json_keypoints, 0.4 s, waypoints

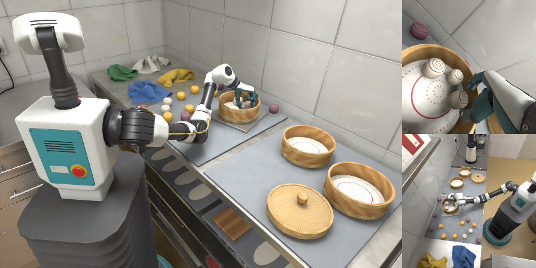R 549 -562 104, -14 -24 -96, 52 -84 13, 54, tips 15 12 124, 24 81 125, 6 81 125, -10 39 64, -22 39 59. Base. Camera -636 -420 759, 81 6 -58, 8 -100 1
{"arm": {"points": [566.1, -533.6, 219.1, 530.0, -531.0, 98.9, 568.5, -593.1, 108.6], "thumb": [14.5, 12.1, 123.9], "index": [23.7, 80.5, 125.1], "middle": [6.4, 81.1, 125.0], "ring": [-9.5, 39.2, 64.2], "little": [-21.7, 39.4, 59.0]}, "base": [0.0, 0.0, 0.000]}

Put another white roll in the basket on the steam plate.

{"arm": {"points": [571.1, -501.4, 260.1, 535.8, -501.2, 139.7, 582.4, -557.0, 148.2], "thumb": [14.6, 12.0, 123.9], "index": [23.6, 80.8, 125.1], "middle": [6.3, 80.6, 124.9], "ring": [-9.5, 39.2, 64.4], "little": [-21.2, 39.3, 59.1]}, "base": [0.4, 0.1, 0.000]}
